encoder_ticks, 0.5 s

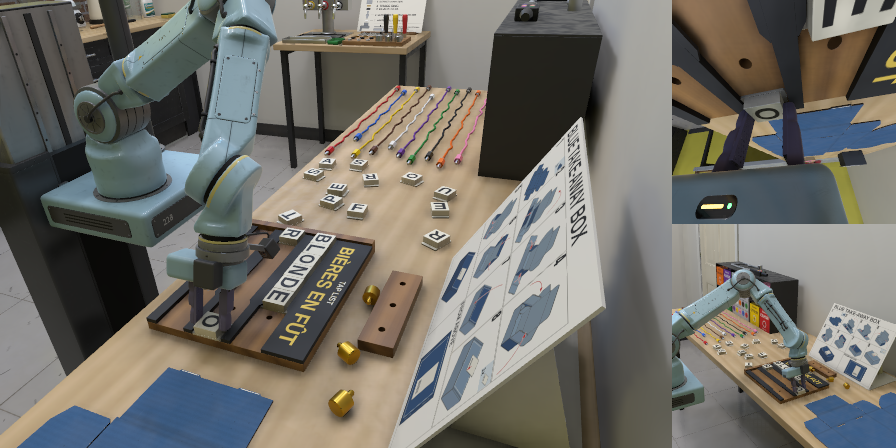R joints -1 56 -49 101 36 38 12, 515 -329 39, 1 -31 -95, 100 1 0, 35. Torso joints 511. Base. Camera 868 -736 473, -34 80 -49, 93 38 -4
2040,2682,1490,3195,2456,2486,2185,35,511,0,0,2048

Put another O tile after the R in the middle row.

1937,2657,1481,3279,2476,2452,2240,1,511,0,0,2048
